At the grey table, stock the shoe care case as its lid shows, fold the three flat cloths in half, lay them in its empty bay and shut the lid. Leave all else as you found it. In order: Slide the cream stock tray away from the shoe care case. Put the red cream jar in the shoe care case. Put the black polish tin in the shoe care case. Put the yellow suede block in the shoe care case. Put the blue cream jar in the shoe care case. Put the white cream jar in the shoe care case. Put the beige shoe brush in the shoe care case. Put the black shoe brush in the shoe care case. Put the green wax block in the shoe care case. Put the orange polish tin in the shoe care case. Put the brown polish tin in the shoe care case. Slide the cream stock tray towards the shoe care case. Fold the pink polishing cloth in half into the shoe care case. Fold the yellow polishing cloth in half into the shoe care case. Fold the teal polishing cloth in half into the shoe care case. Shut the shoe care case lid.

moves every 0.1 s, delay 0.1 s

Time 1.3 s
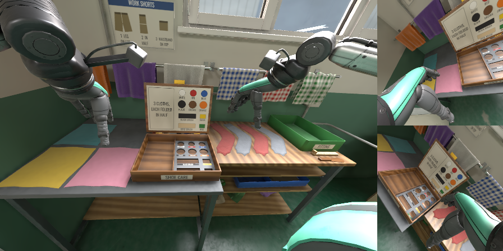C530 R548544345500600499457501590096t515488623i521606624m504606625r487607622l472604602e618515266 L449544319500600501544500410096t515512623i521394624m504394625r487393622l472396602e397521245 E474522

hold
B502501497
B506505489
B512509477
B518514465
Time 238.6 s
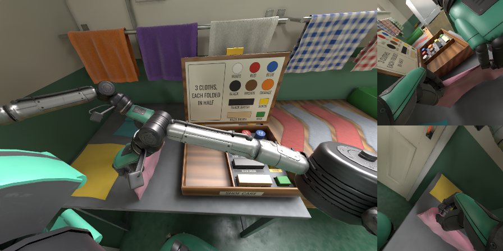C543 R453593297497600500400497506000t517546621i521561626m504558625r488554622l472555609e558553272 L456592338502600500400502507000t516453621i521440625m504445624r487446622l472445609e381532279 E526535

R500487499e501486503 L500487500
R500490499e501488502 L500490500
R500493500e501490502 L500493501
hold
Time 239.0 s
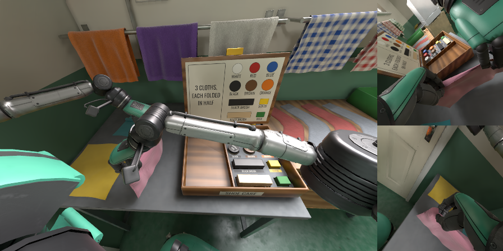C543 R453588297497600500400497506000t517546621i521561626m504558625r488554622l472555609e558548273 L456587339502600500400502507000t516453621i521440625m504445624r487446622l472445609e381532278 E526535

hold
hold
hold
hold
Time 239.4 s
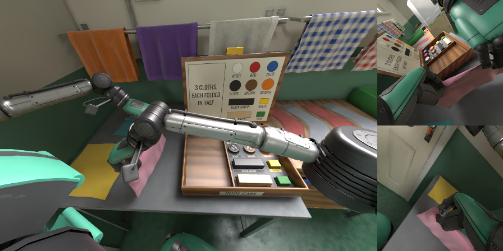C543 R453588297497600500400497506000t517546621i521561626m504558625r488554622l472555609e558546274 L456587339502600500400502507000t516453621i521440625m504445624r487446622l472445609e381531278 E526535

hold
hold
hold
hold
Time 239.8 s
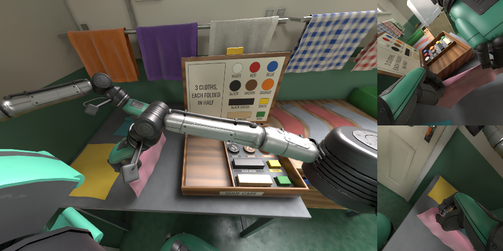C543 R453588297497600500400497506000t517546621i521561626m504558625r488554622l472555609e558546274 L456587339502600500400502507000t516453621i521440625m504445624r487446622l472445609e381531278 E526535

hold
hold
hold
hold
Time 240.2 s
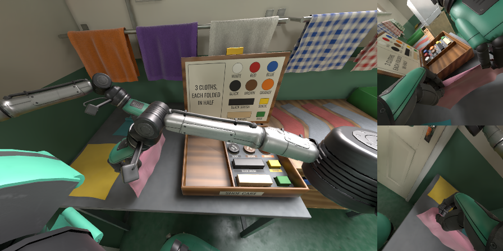C543 R453588297497600500400497506000t517546621i521561626m504558625r488554622l472555609e558546274 L456587339502600500400502507000t516453621i521440625m504445624r487446622l472445609e381531278 E526535

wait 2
L501499500
R502499501 L502499501
R504499503 L503500503
R506500505e504497499 L506500506
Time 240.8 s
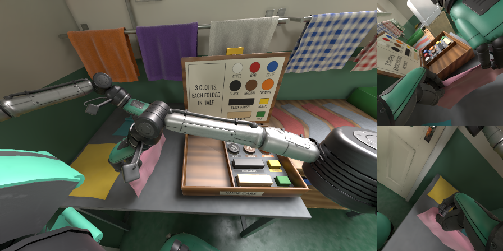C543 R453588297497600500400497506000t517546621i521561626m504558625r488554622l472555609e559546274 L456587339502600500400502507000t516453621i521440625m504445624r487446622l472445609e381532278 E526535

R508500507e505493500 L509500507
R509500507e507492500 L510500507
R511500507e508494500 L511500507
R512499507e508496499 L512499507
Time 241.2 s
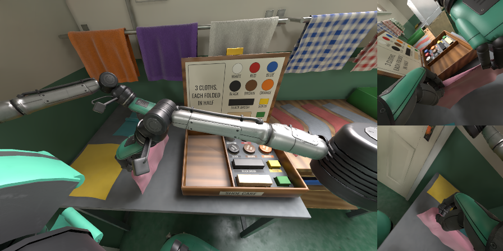C543 R457588300497600500400497506000t517546621i521561626m504558625r488554622l472555609e561544274 L460587342502600499400502507000t516453621i521440625m504445624r487446622l472445609e383533282 E526535

R513500506 L512500506
R513500506 L513500505
R514500506500500499500 L514501505
R515500505 L515501505
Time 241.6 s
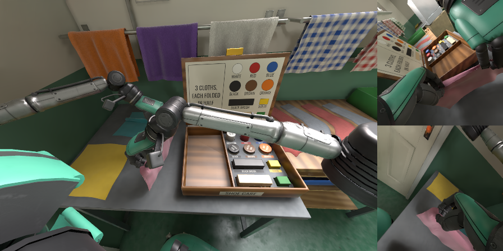C543 R462588303497600500400497506000t517546621i521561626m504558625r488554622l472555609e565544273 L465587344502600500400502507000t516453621i521440625m504445624r487446622l472445609e386535287 E526535

R516501505 L515501505
R516501504 L516501504
R516501504 L517500503
R516501503 L517500503
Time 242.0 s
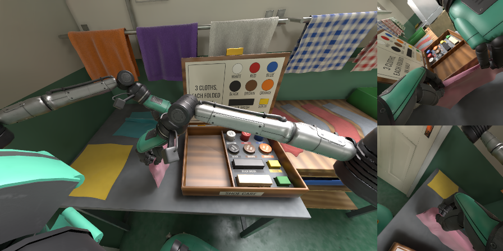C543 R469589305498600500400498506000t517546621i521561626m504558625r488554622l472555609e570545271 L472588346502600500400502507000t516453621i521440625m504445624r487446622l472445609e389537292 E526535

R517501503 L517501503
R519501503 L519502502
R521501503 L520502502
R523502503 L522503502
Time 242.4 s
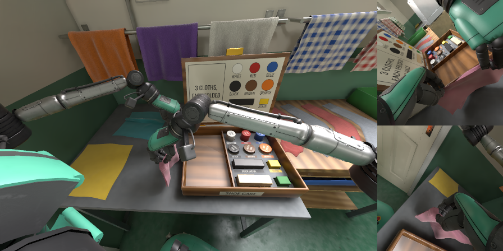C543 R477590306498600500400498506000t517546621i521561626m504558625r488554622l472555609e575546269 L479589348502600500400502507000t516453621i521440625m504445624r487446622l472445609e393539297 E526535

R524503502e518500492 L524504502
R525505502 L526505501
R526505501 L526505501
R526506500 L525506500e515503513
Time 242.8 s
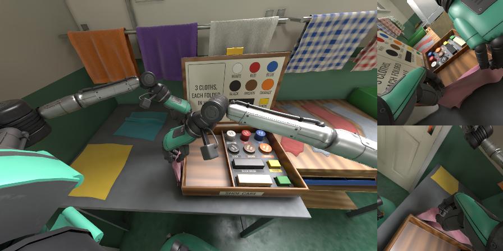C543 R487591307498600500400498506000t517546621i521561626m504558625r488554622l472555609e583546266 L490590349502600500400502507000t516453621i521440625m504445624r487446622l472445609e398542302 E526535

R525506500e516508488 L524507499
R523508499499500498500e513508489 L523507499501500499500
R522510499499500497500 L521509498500500497500
R521511499500500497500 L520512498500500496500
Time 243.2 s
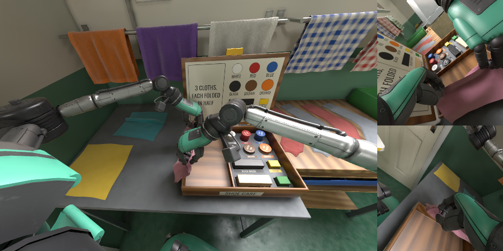C543 R497595307499600500400499506000t517546621i521561626m504558625r488554622l472555609e590550261 L500594349503600500400503507000t516453621i521440625m504445624r487446622l472445609e404544308 E526535

R521514499500500496500 L520515498500500496500
R520516499500500496500 L520516498500500497500
R519516499500500496500 L519516498500500497500
R518515499500500496500 L517515499500500496500
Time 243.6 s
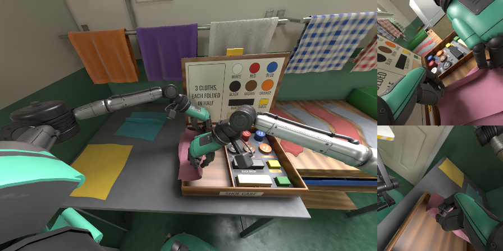C543 R506601307504600500400504506000t517546621i521561626m504558625r488554622l472555609e594551257 L509600348508600499401508507000t516453621i521440625m504445624r487446622l472445609e409547310 E526535

R516514499500500496500 L516514499500500496500
R514514499500500497500 L514513499500500496500
R513513499500500497500 L512512499
R512511499 L511511499500500498500
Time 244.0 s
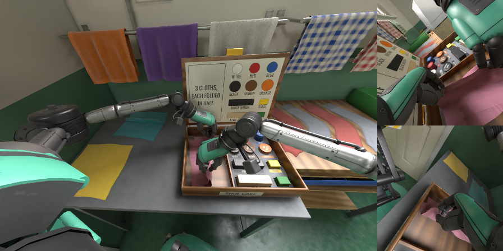C543 R513607306509600500401509506000t517546621i521561626m504558625r488553622l472555609e597553254 L515606347513599499401513507000t516453621i521440625m504445624r487446622l472445609e413551312 E526535

R511511499500501498500 L511511499501499498500
R510511499499501498500 L511511498500499498500
R509510499500500498500 L509510499500500498500
R509510500500500498500 L508509500500500497500
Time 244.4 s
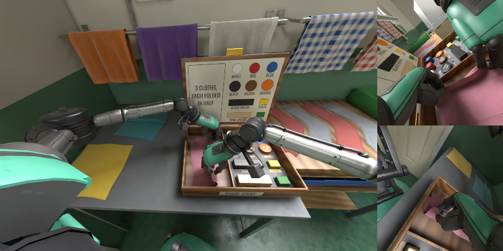C543 R518612306512599499401512507000t517546621i521561626m504558625r488553622l472555609e598554252 L520611347516599499401516506000t516453621i521440625m504445624r487446622l472445609e416554313 E526535

R507509500500500498500e502498500 L507509499
R505507500500500498500 L505507499500500498500e503502501
R503504500 L503505500
R502502500500500499500
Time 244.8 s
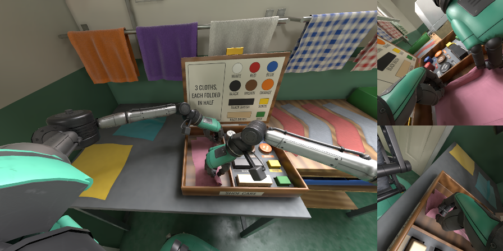C543 R521615306515599499401515507000t517546621i521561626m504558625r488553622l472555609e599554252 L523615347519598499402519507000t516453621i521440625m504445624r487446622l472445609e418557313 E526535

R500501499
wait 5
Rt501513494i499487495m500494497r500501500l500501500 Lt501488495i499512496m501502499r500499500l500499500
R500499500t499500499i499494498m500500499r499506500l500506500 L499499499t500500499i500505498m500497500r500494500l500494500
Rt498486502i499502499m500506500r500508499l500511500 Lt499515503i500496500m500491501r500489500l500489500
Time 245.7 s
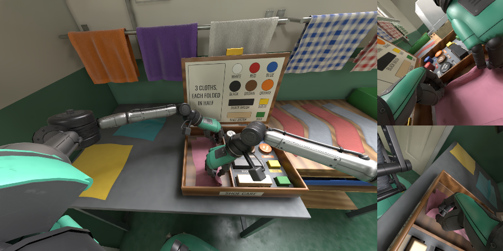C543 R521616306516599499401516507000t517546621i521561626m504558625r488554622l472555609e599554252 L523615347519598499402519507000t516453621i521440625m504445624r487446622l472444609e419557313 E526535

R500498500t498481503i500506500m500508500r500508499 L499498500t499520503i500494500m500489501r500488500
Rt499481503i500508500m500508500r500509500l500508500 Lt499520503i500492500l500492500
Rt500490502i500505501 Lt499510501l501496500
Rt500497500i500501500m500501500 Li500498500
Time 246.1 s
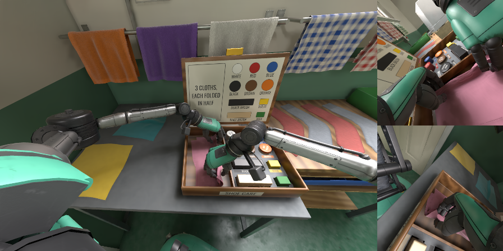C543 R521616306516599499401516507021t515530624i521565625m504565625r488563621l472566609e599553252 L523615347519598499402519507020t515470624i521435625m504435625r487434622l472434609e418556313 E526535

Rt500501500 Lt500499500
Lt500499500
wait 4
R501495499 L500495500
R501491499 L500491500
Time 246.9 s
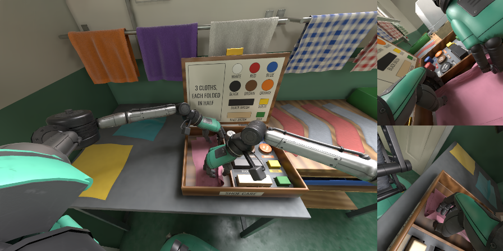C543 R521615306516599499401516507024t515527624i521566625m504566625r487567622l472568609e599553252 L523614347519598499402519507024t515473624i521433625m504434625r487433622l473432609e418556313 E526535

R501486500 L500486500
R501483500t500498500i500502500m500502500r500502500l500502500 L500483499t500502500i500499500m500499500r500498500l500498500
R501481499500500502500 L500481500500500502500
R500481499500500504500t500497500i500503500m500503500r500503500l500503500 L500480500500500504500t500504500i500497500m500497500r500497500l500496500
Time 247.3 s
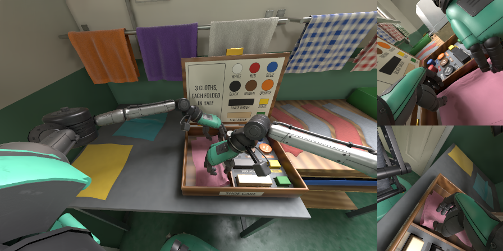C543 R522609306515599499401515507026t515527624i521567625m504567625r487568622l472569609e600551252 L523608347519598499402519507025t515473624i521433625m504433625r487432622l473431609e418555313 E526535

R500481500500500506500t500497500i500503500m500503500r500503500l500503500 L500481499500500506500i500497500m500497500r500497500
R500481500500500507500l500503500 L500481498500500507500t500503500i500497500m500497500l500497500
R499481499500499507500t500496500i500504500m500504500r500504500l500504500 L499481498500500508500t500503500i500496500m500496500r500496500l500496500
R498482500500500507500t500497500i500502500r500502500 L499481498501500507500l500497500
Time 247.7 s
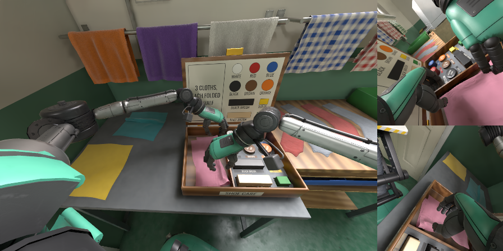C543 R521601305506600499400506507032t515524624i521570625m504570625r487571622l472573609e602550250 L522600347510599499401510506032t515477624i521429625m504430625r487429622l473427609e419551315 E526535

R497485500500500506500t500496500i500503500m500504500r500503500l501504500 L498485498501500506500t500503500i500497500m500497500r500497500l500497500
R498489500500500505500i500502500 L498489498500500505500m500498500
R499494500
L500498499
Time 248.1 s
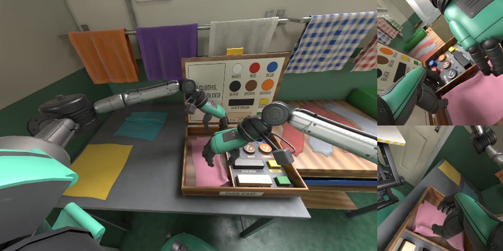C543 R520595306498600500400498506040t515520624i521574625m504575625r487574622l473577609e603551248 L521595346502600500400502506039t514480624i521426625m504426625r487426622l473424609e420547316 E526535

hold
L500499500
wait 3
R501499498r500501500 L499500501501501499500t501506500i500494500m500494500r500494500l500494500
R502497497t500498500i500502500m500501500r500502500l500501500 L498500502502501497500t501512500i500489500m500489500r500489500l500489500
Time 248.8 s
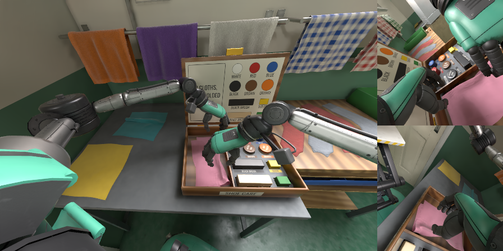C543 R520595306498600500400498506040t515519624i521574625m504575625r487575622l473577609e603551248 L521594346502600500400502506039t514480624i521426625m504426625r487425622l473423609e421547317 E526535

R503496495 L497500503502502496500t500516500i500484500m500484500r500485500l500487499
R504495494t500498500i500502500m500502500r500502500l500502500 L497501503503502495500t500518500i500483500m500483500r500482499l500487497
R505495493 L497502503503502494500t500518500i500482500m500482500r500484499l500488496e491500496
R505495493t500498500i500502500m500502500r500502500l500502500e506494494 L497502504503503494500t500515499i500489500m500486500r500485500l500489496
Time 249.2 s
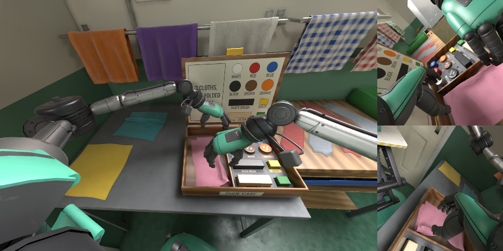C543 R521594304498600500400498506044t515518624i521576625m504576625r487577622l473578609e605550246 L520595347508600503401508509076t515499624i521407626m504407625r487407622l472408608e418548315 E526535

R505495494 L497502504503503494500i500494499r500492500l500492496
R505494494t501498500i500502500m500502500r500502500l500502500 L496503504504502494500i500497499r500495500l500495498
R505495493500500500500 L497504503503502494500r500499500
R505495493t500498500i500502500m500502500r500502500l500502500 L498504503503503494500
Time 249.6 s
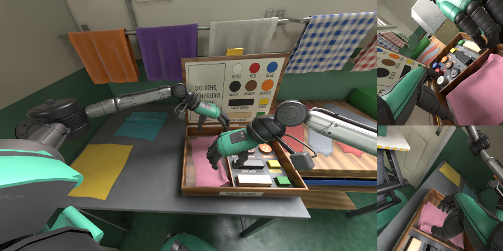C543 R524592301498600500400498507048t515516624i521578625m504578625r487579622l473580609e607549244 L519596349517598508402516514096t515510623i521397625m504396625r487396622l472399604e415548314 E526535

R505495494t500498500l500502500 L498505502503503494500
R505495494t500497500i500502500m500502500r500502500l500502500 L498505502503503494500
R504495493t500498500 L498505503503503494500
R505495493t500498500i500502500m500502500r500502500l500502500 L498507503503502494500
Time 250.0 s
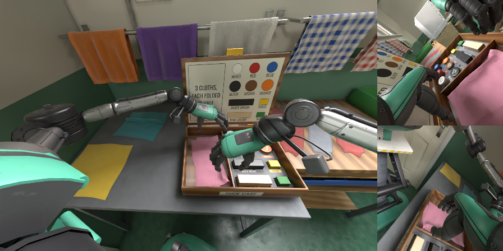C543 R526590298498600500400498506052t515513624i521580625m504580625r487581622l473583609e609548241 L519598350526596511405524519096t515511623i521396625m504396625r487395622l472397603e412551312 E526535

R505495494 L498507503504502494500
R505495494t500498500i500502500m501502500r500502500l500502500 L498507502504502494500
R505495494 L499508502503502495500
R505495493t500498500i500502500m500502500r500502500l500502500 L499509502502502496500
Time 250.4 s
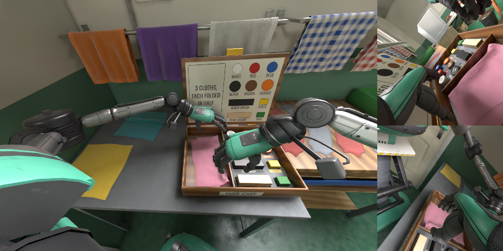C543 R528588296498600500400498507056t515512624i521582625m504582625r487582622l473585609e611547238 L518601352535593515408531524096t515511623i521396625m504396625r487395622l472397603e410553310 E526535

R505494493 L500512502
R505495494t500498500i500502500r500502500 L500515502501501499500
R504496495m500501500 L500515501
R503497496 L500511501
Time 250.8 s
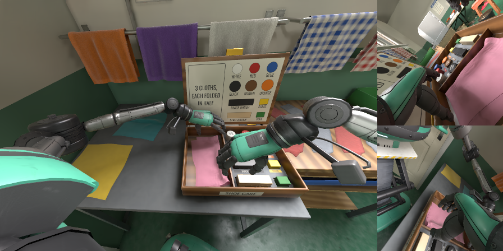C543 R530586293498600500400498506059t515510624i521584625m504584625r487584622l472587609e613546235 L518607353538591516409533526096t515511623i521396625m504396625r487395622l472397603e411557309 E526535

L500506500
R500499500501500500500
hold
R500500500
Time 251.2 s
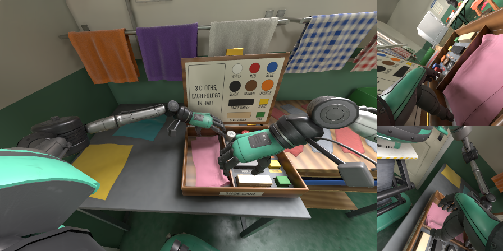C543 R530585292498600501400498506060t515509624i521584625m504584625r487585622l472587609e613546234 L518609353538591516409533526096t515511623i521396625m504396625r487395622l472397603e411558309 E526535

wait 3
L500501499
L500502499
L500504499
L500504500
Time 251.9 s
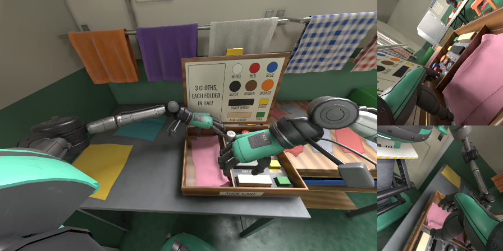C543 R531585292498600501400498506060t515509624i521584625m504584625r487585622l472587609e613546234 L518610353538591516409533526096t515511623i521396625m504396625r487395622l472397603e411558309 E526535

L500504500
L500504499
L500504499
L500504499
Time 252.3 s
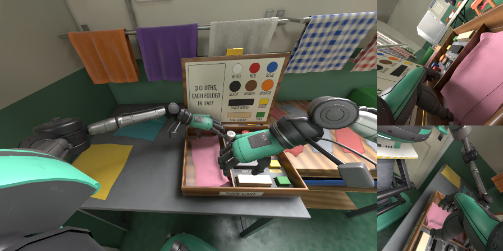C543 R531585292498600501400498506060t515509624i521584625m504584625r487585622l472587609e613546234 L519612352538591516409533526096t515511623i521396625m504396625r487395622l472397603e412559308 E526535

L500503500
hold
hold
L500500499
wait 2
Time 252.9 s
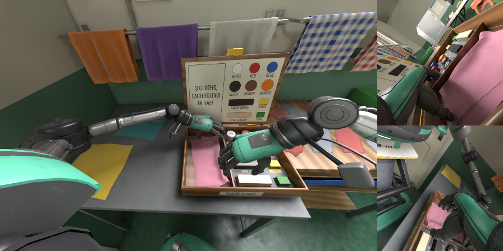C543 R531585292498600501400498506060t515509624i521584625m504584625r487585622l472587609e613546234 L519613352538591516409533526096t515511623i521396625m504396625r487395622l472397603e412560308 E526535

L497500500
L494500499
L492500499
L492499499
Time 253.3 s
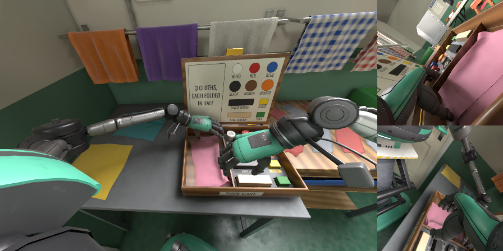C543 R531585292498600501400498506060t515509624i521584625m504584625r487585622l472587609e613546234 L517613352538591516409533526096t515510623i521396625m504396625r487395622l472397603e411560308 E526535

L492499500e494495498
L493499500
L493500500
L493500499
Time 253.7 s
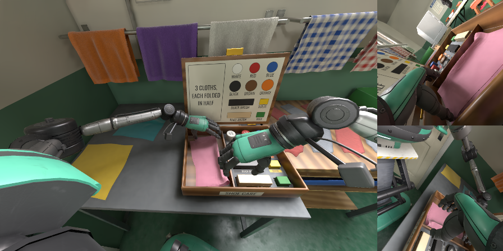C543 R531585292498600501400498506060t515509624i521584625m504584625r487585622l472587609e613546234 L514613352538591516409533526096t515510623i521396625m504396625r487395622l472397603e409558307 E526535

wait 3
L500500500
hold
hold
R500497499 L500497500
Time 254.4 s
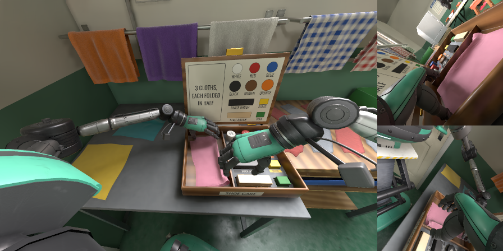C543 R531585292498600501400498506060t515509624i521584625m504584625r487585622l472587609e613546234 L512613352538591516409533526096t515510623i521396625m504396625r487395622l472397603e407558306 E526535

R500490499e495505499 L500490500e500505493
R500482500e491506498 L500481499500500499500e502505488
R499475499e489500498 L499474499e504500486
R499472499500500499500e489496498 L499472499e505498488
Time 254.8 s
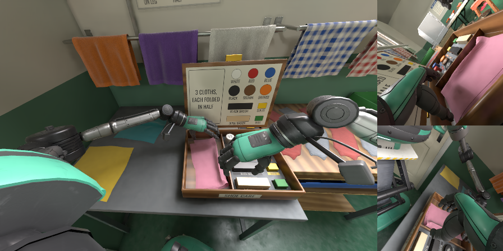C542 R531584294498600501400498507060t515509624i521584625m504584625r487585622l472587609e613552235 L513612354538591516410534526096t515510623i521396625m504396625r487395622l472397603e408564305 E526535

R500475500e490493499 L500475500e506496490
R500480500e492491497 L500480500e506494491
R500481501e492490497 L501481500e506493491
R500480500e492490497 L500481500e507493491
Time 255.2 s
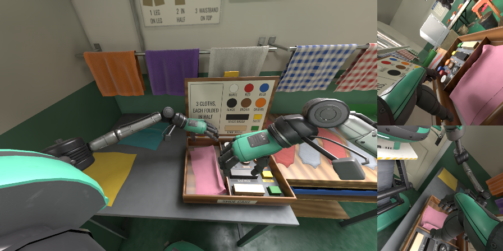C540 R533584297499600501400499507060t515509624i521584625m504584625r487585622l472587609e610560238 L515612357538591516410534526096t515510623i521396625m504396625r487395622l472397603e413572305 E526535

R500482500e491492497 L500483500e509495491
R500487500e491494496 L500487499e510496490
R500494500e492500497 Le510502491
Re495504499 L500500500
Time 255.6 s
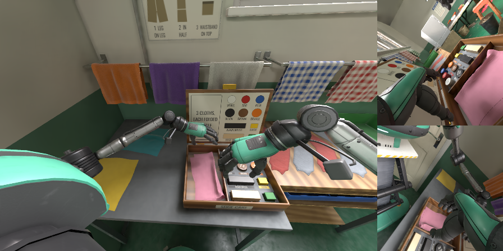C538 R535587300499600501400499507060t515509624i521584625m504584625r487585622l472587609e608566240 L516615360538591516410534527096t515510623i521396625m504396625r487395622l472397603e418580304 E526535

hold
R500499501 L500499501500499500500
hold
hold
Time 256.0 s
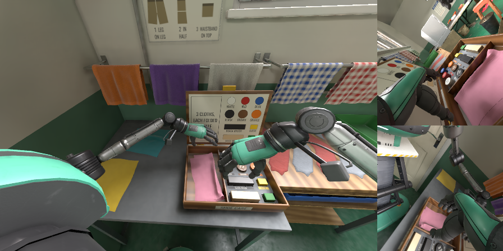C538 R535588300499600501400499507060t515509624i521584625m504584625r487585622l472587609e606567239 L516616360538591516409533526096t515510623i521396625m504396625r487395622l472397603e419581302 E526535

L498498499499499501500
L497498498499497502500i500501500
L494498497498494502500i499500500m500499500
L490499496497492503500m500499500
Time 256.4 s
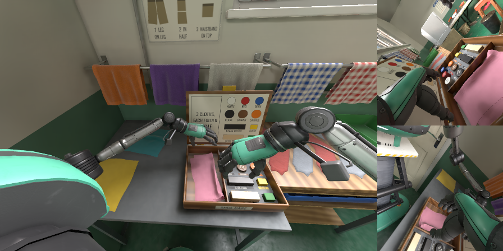C538 R535588300499600501400499507060t515509624i521584625m504584625r487585622l472587609e606567239 L515615359536592516408532523096t515510623i521396625m504396625r487395622l472397603e418580302 E526535

L487498496497491503500i500499500r500499500
L487498495497491503500i500501500m500501500r501500500
L486499495497492503500t500501500i501500500m500499500r500499500
L485499495497492503500t501500500m500501500r500501500
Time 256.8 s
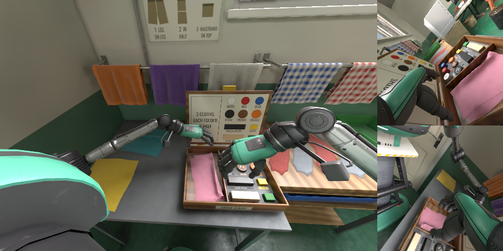C538 R535588300499600501400499507060t515509624i521584625m504584625r487585622l472587609e607567239 L510615358530594516405529509096t515511623i521396625m504396625r488395622l472397603e412578300 E526535

L483499494498491504500t500501500i500498500m500499500r500499500l500499500
L482499493497491504500t500499500i499500500m500501500r500501500l500500501
L481499493497491503500t500501500i499500500m500499500r500499500l500499500
L481499494497491503500
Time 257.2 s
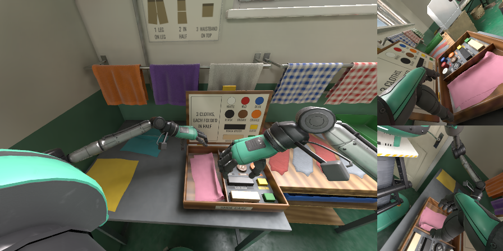C538 R535588300499600501400499507060t515509624i521584625m504584625r487585622l472587609e606567239 L502615355523596516403524495096t515511623i521396625m504396625r488395622l472397603e404572297 E526535

L480499493497492503500m500498500
L480500493497492504500r500499500
L479500493497490504500
L478500493497489503500
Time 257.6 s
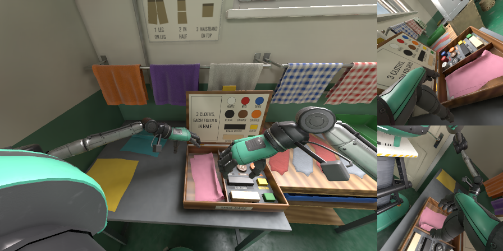C538 R535588300499600501400499507060t515509624i521584625m504584625r487585622l472587609e607567239 L494615352516598515403519482096t515512623i521396625m504394625r487393622l472397603e396565294 E526535

L476500491497487502500
L474502491497485502500
L472504490497484502500
L471505489497484501500
